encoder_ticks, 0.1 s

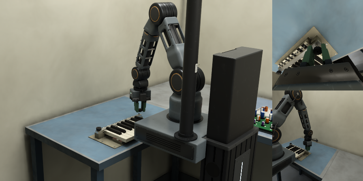R joints 13 27 132 -1 20 -161, 381 -73 74, 1 -1 -100, -51 -86 0, 24. Torso joints 589. Base. Camera -786 1279 735, 63 -71 -30, -75 -67 2
2193,2359,3551,2040,2276,212,24,589,0,0,2048

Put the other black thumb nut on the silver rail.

2189,2365,3547,2040,2274,216,0,589,0,0,2048
